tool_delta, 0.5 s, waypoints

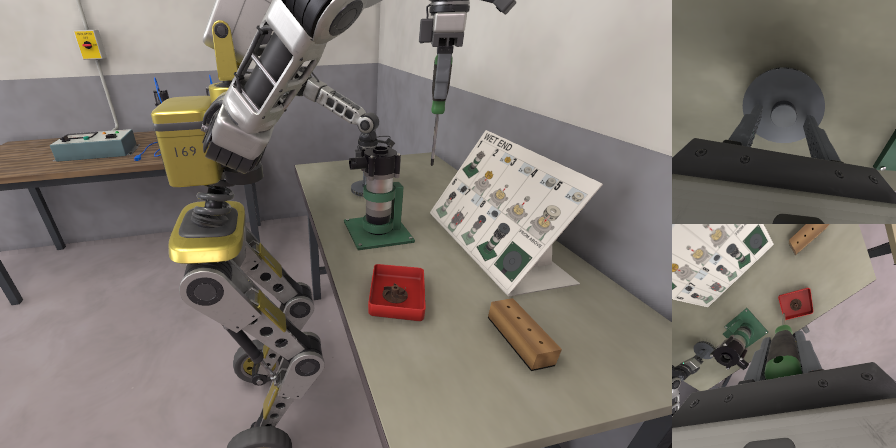R 186 116 693, 0 100 -1, -20 -1 -98, 32. L 103 519 1241, 0 100 0, 4 0 -100, 58. Base. Camera 565, -1 49 87, 100 2 0

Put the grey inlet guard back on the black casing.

R500500500500500500491 L500500510500500500460
